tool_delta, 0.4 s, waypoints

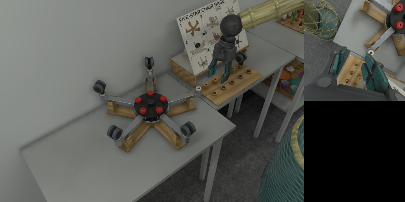R 258 821 963, -12 98 -13, -75 0 66, 53. Camera 1033, -3 71 70, 100 4 0

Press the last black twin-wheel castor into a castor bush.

R417510485491499546500
